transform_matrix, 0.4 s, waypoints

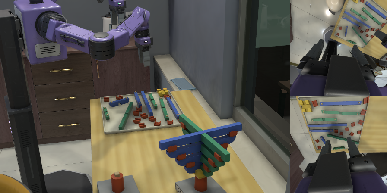R 456 -291 263, 6 -1 -100, -10 -99 1, 54. L 421 -54 402, 0 0 -100, 0 -100 0, 94. Base. Camera -189 -1789 772, 36 85 -39, 91 -41 -4
right matrix: 0.993 -0.101 0.055 0.456 -0.100 -0.995 -0.013 -0.291 0.056 0.007 -0.998 0.263; gripper: 0.054
left matrix: 1.000 0.002 0.001 0.421 0.002 -1.000 0.000 -0.054 0.001 0.000 -1.000 0.402; gripper: 0.094
base: 0.000 0.000 0.000

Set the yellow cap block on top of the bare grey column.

right matrix: 0.979 -0.177 0.105 0.548 -0.176 -0.984 -0.024 -0.202 0.107 0.005 -0.994 0.152
